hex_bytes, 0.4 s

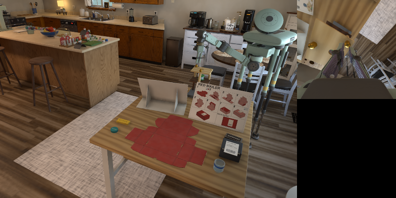R 478 593 1870, 0 100 0, -6 0 100, 15. Base. Camera 927, 1 48 88, 100 -2 0

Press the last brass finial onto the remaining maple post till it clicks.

4EA5F87B5800800800A12800800800
